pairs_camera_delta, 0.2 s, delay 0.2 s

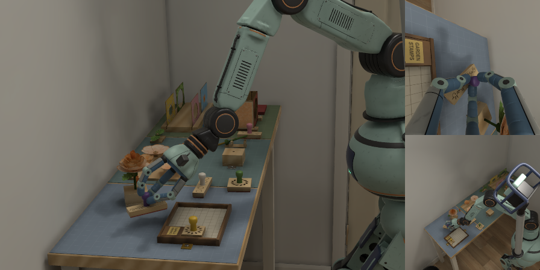R -131 146 1565, -70 71 -9, -65 -57 51, 14, tips 0 -13 146, 16 9 146, -12 7 146. Base. Camera 1502, -4 -95 -32

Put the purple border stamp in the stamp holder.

position x=+21 y=-4 z=-3 rotation rx=-0.7 ry=-16.1 rz=-5.3 grip=-13 thumb thumb_x=+0 thumb_y=+16 thumb_z=-9 index index_x=-25 index_y=-14 index_z=-16 middle middle_x=+23 middle_y=-12 middle_z=-16 | base forward=+0 left=+0 turn_left=+0.0
